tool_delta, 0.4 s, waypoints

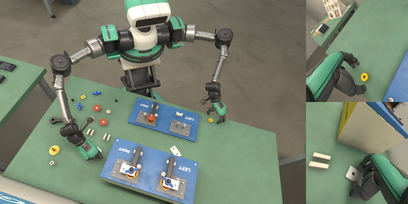R -234 992 265, 0 100 0, 78 0 -62, 19, tips 17 23 107, 17 69 108, 6 45 64, -10 43 57, -22 42 52. L 450 944 488, -1 100 -1, -70 0 71, 57, tips 15 -11 124, 24 -83 125, 6 -83 125, -10 -40 66, -22 -40 59. Base. Camera 990, 7 85 52, 100 -8 0

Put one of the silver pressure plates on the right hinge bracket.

R516498476500500465485t501510496i502488495m500500499r500501499l500500500 L500500500500500500501t500500500i500500500m500500500r500500500l500500499 B500500500
